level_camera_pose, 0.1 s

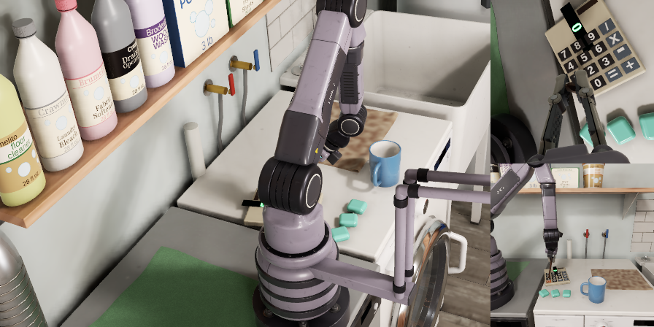R 24 1037 1387, -57 80 17, 50 17 85, 7. Camera 1182, -6 58 81, 99 11 0
R506759597443580517550517585007

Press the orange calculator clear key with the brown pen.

R509749599445581523557515581000
